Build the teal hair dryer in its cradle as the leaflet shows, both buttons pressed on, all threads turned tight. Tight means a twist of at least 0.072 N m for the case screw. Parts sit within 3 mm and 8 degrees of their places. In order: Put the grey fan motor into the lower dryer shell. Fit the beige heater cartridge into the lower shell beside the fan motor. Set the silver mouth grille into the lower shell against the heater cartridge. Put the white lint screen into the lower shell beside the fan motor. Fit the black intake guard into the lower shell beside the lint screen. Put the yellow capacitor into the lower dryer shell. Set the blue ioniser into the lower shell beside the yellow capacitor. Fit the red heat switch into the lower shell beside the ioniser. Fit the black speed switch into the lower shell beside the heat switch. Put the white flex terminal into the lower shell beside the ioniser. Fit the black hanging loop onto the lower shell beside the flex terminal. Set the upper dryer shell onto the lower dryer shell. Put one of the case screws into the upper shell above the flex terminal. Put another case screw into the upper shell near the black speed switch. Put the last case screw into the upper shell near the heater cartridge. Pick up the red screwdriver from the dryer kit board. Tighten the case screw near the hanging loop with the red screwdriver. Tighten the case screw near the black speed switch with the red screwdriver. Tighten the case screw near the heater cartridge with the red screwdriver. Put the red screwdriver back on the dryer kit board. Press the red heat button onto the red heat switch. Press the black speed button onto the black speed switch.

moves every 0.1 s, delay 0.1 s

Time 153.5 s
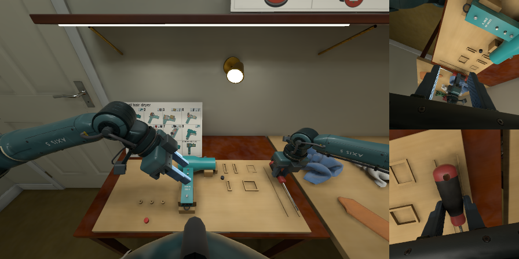C539 R592627329499600500600501501031e626547267 L495581302559580499486511598048e390553290 E500538

R476457493502477513500
R464466488503476514500
R455478485504477513500
R451488484506477513500
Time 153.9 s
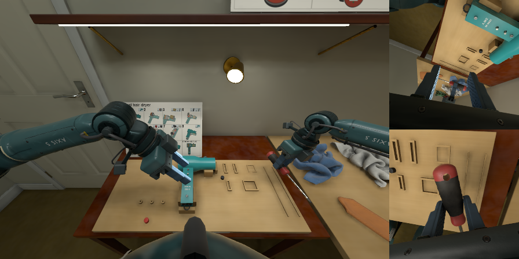C539 R579607326479598500591519537031e629543261 L495581302559580499486511598048e390553290 E500538

R449494483507477514500e500500501
R448495482508478514500
R447495482509478514500
R448495482510478513500
